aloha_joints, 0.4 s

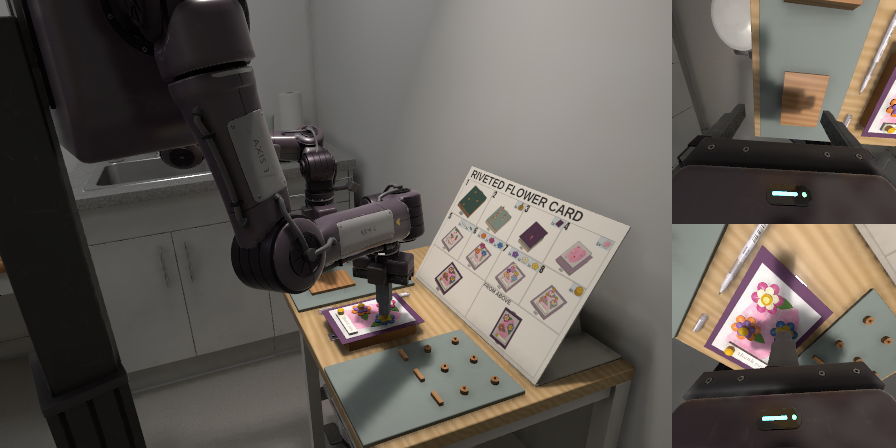R joints 5 10 -16 82 -62 -78 49, 413 -137 57, 1 0 -100, 45 -89 1, 0. L joints 27 17 -35 72 -82 -62 90, 456 125 88, 0 0 -100, -31 -95 0, 110. Torso joints 919. Base. Camera -127 -729 567, 55 75 -37, 79 -61 -6
[0.463, 0.293, -0.610, 1.252, -1.430, -1.084, 1.576, 1.00, 0.093, 0.176, -0.274, 1.438, -1.075, -1.355, 0.863, 0.00, 0.919, 0.000, 0.000, 0.000]

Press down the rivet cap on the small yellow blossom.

[0.467, 0.290, -0.608, 1.248, -1.435, -1.084, 1.578, 1.00, 0.092, 0.176, -0.277, 1.424, -1.071, -1.352, 0.860, 0.00, 0.918, 0.000, 0.000, 0.000]
